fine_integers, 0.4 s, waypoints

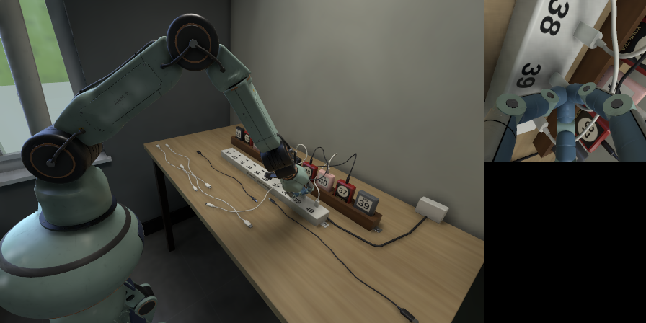R 619 -207 73, 66 3 -75, 75 -5 65, 0, tips 0 -6 145, 7 4 147, -7 5 146. Base. Camera 29 -621 556, 53 70 -48, 81 -59 3
61942,-20737,7313,18519,17900,7261,0,0,-586,14540,747,413,14702,-667,456,14630,0,0,0

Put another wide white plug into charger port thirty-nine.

61961,-20750,7246,18521,17904,7252,1350,0,-1454,14638,1318,729,14636,-1222,703,14629,1,1,0
